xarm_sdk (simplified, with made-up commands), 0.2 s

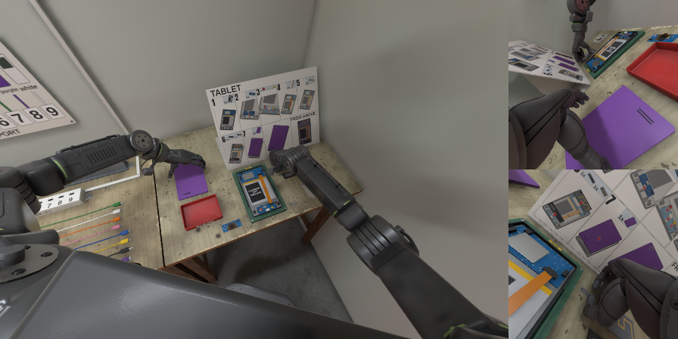R 594 44 6, 4 3 -100, 85 53 5, 3, tips 14 28 90, 15 51 92, 5 36 62, -9 34 55, -18 33 50. L 475 351 37, -2 -1 -100, -55 83 0, 81, tips 12 24 96, 18 -102 96, 3 -103 97, -10 -103 94, -24 -99 77. Base. Head 13 54. Camera 125 18 641, 56 13 -82, 22 -97 0
right.set_servo_cartesian([593.9, 44.1, 5.9, 177.3, -0.3, 122.2])
right.set_gripper_position(32)
right.move_thumb(14.3, 28.1, 90.1)
right.move_index(15.2, 51.0, 91.7)
right.move_middle(5.1, 36.5, 62.2)
right.move_ring(-8.6, 34.3, 55.1)
right.move_little(-18.0, 32.6, 49.7)
left.set_servo_cartesian([474.7, 351.0, 37.3, -180.0, -1.5, -146.3])
left.set_gripper_position(850)
left.move_thumb(12.1, 23.8, 95.5)
left.move_index(17.6, -102.0, 96.2)
left.move_middle(3.5, -103.2, 97.1)
left.move_ring(-10.2, -103.1, 94.0)
left.move_little(-23.8, -98.9, 77.0)
base.move(0.0, 0.0, 0.0)
head.move(12.9, 54.4)

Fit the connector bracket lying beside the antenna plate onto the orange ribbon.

right.set_servo_cartesian([594.3, 43.8, -5.0, 177.3, -0.2, 121.9])
right.set_gripper_position(30)
right.move_thumb(14.4, 28.5, 90.4)
right.move_index(14.4, 51.4, 91.6)
right.move_middle(5.1, 36.1, 62.0)
right.move_little(-17.6, 32.5, 49.5)
left.move_thumb(12.2, 23.9, 95.5)
left.move_middle(3.5, -103.3, 97.1)
left.move_ring(-10.3, -103.1, 94.1)
left.move_little(-24.0, -100.0, 75.7)
base.move(0.1, 0.0, 0.0)
